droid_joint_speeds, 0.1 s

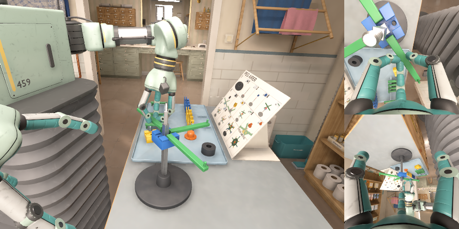R joints 78 80 -64 136 -94 79 80, 349 -233 268, 18 55 -81, -70 65 29, 142, tips 0 -82 147, 71 41 146, -71 41 146. L joints 94 35 -88 119 -109 102 -78, 390 95 209, -12 -14 -98, -63 -75 18, 9, tips 0 18 145, 6 -8 141, -5 -8 141. Torso joints 426. Base. Camera 552 -399 471, -19 88 -43, 97 24 5

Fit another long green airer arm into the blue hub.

[0.00, 0.00, 0.00, 0.00, 0.00, 0.00, 0.00, 0.00, 0.000, 0.000, 0.000, 0.000, 0.000, 0.000, 0.000, 0.000, 0.000, 0.00, 0.00, 0.00, 0.00, 0.00, 0.00, 0.00, 0.96, 0.000, 0.000, 0.000, 0.000, 0.000, 0.000, 0.000, 0.000, 0.000, 0.000, 0.000, 0.000, 0.00]
